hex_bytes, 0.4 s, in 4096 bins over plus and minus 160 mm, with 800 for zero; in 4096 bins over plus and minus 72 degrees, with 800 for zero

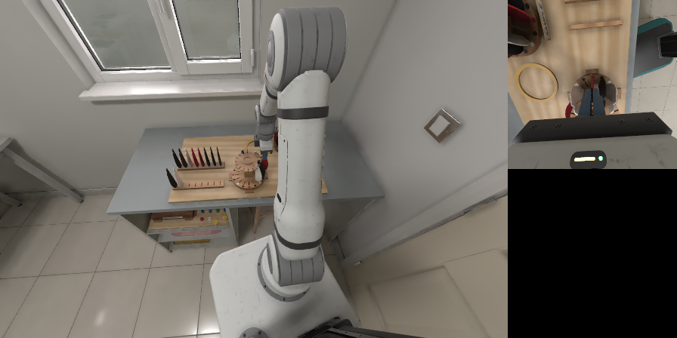R 48 599 545, 2 100 0, 7 0 -100, 2. Base. Head -20 52. Camera 761, 0 78 62, 100 0 0

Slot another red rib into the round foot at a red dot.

7E88017F78038147FFFFF800800800800800
